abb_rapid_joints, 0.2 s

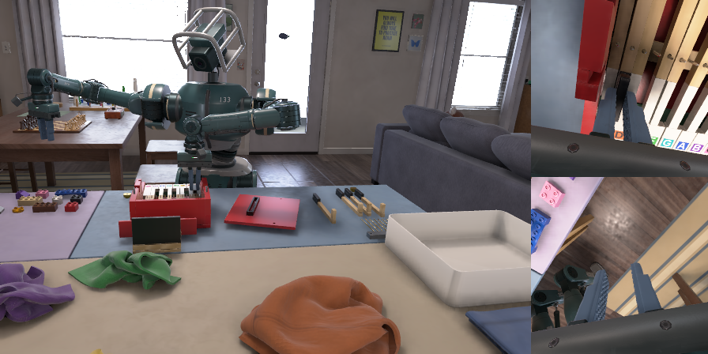R joints 81 116 -65 107 -81 105 19, 217 -569 176, -1 0 -100, -43 -90 0, 28. L joints 97 15 -99 112 -87 80 111, 339 -9 59, 1 0 -100, 23 -97 1, 10. Torso joints 265. Base. Camera 1622 259 507, -95 -2 -30, -4 100 4
T_ROB_R: MoveAbsJ [80.6,116.2,-65.3,107.1,-80.8,104.5,18.7], vmax, fine, tool0;
T_ROB_R: g_MoveTo 28.3;
T_ROB_L: MoveAbsJ [97.3,14.6,-99.2,112.5,-86.9,80.4,110.8], vmax, fine, tool0;
T_ROB_L: g_MoveTo 10.1;
Set_torso [264.6];
Set_base [0.0,0.0,0.0];

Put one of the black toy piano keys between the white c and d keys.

T_ROB_L: MoveAbsJ [97.1,14.5,-99.4,112.4,-87.3,80.2,110.8], vmax, fine, tool0;
T_ROB_L: g_MoveTo 0.0;
Set_base [-0.1,0.2,0.0];
